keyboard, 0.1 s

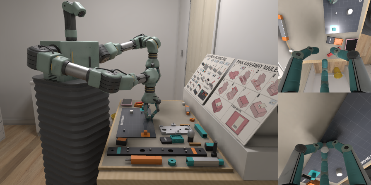R 65 424 1073, 0 100 1, -100 0 0, 13, tips 0 -13 144, 13 6 144, -14 8 144. L 89 253 1271, 0 100 0, -90 0 -44, 36, tips 0 26 146, 22 -13 146, -23 -13 146. Base. Camera 455, 0 25 97, 100 -1 0

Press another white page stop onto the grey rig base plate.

R> r4 z12 L> x1
